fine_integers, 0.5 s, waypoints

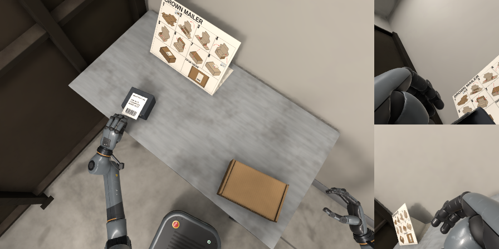R 536 -336 994, 0 99 -10, 100 0 6, 52, tips 17 12 123, 27 81 125, 6 81 125, -16 81 121. L 494 522 889, 94 3 -34, -34 -1 -94, 24, tips 17 -26 124, 25 -67 124, 6 -67 124, -14 -68 121. Base. Camera 322 142 1827, 29 12 -95, 43 -90 1
53610,-33641,99356,-12553,-13305,-12041,5245,1676,1199,12349,2665,8093,12481,560,8096,12470,-1568,8143,12062,49426,52209,88905,-14794,14349,-9995,2436,1710,-2636,12362,2534,-6701,12448,560,-6742,12421,-1447,-6807,12104,0,0,0

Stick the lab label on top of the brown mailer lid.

53626,-33661,99338,-12542,-13300,-12042,5222,1669,1234,12347,2677,8144,12458,560,8161,12404,-1597,8144,12059,53404,52277,87376,-14178,13807,-10406,2471,1715,-2611,12367,2526,-6719,12452,560,-6747,12418,-1473,-6802,12108,-5,3,3
